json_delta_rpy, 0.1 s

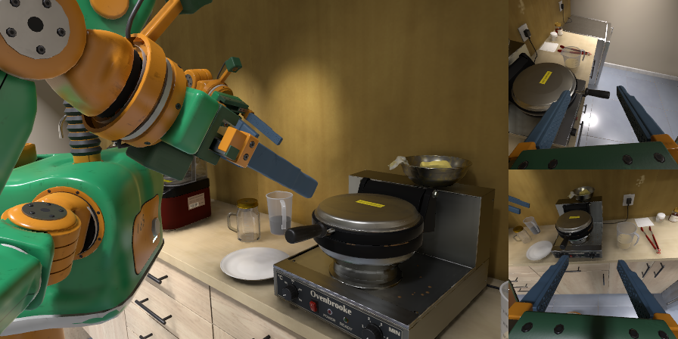R 320 -203 417, 56 66 -50, 68 -71 -18, 80. L 321 187 398, 64 -58 -51, -55 -80 22, 76. Camera 316 -559 495, -2 98 -21, 100 1 -5

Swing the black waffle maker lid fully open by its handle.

{"left": {"position": {"x": 1.6, "y": -3.5, "z": -5.6}, "rotation": {"roll": 3.0, "pitch": -1.7, "yaw": -2.9}}}
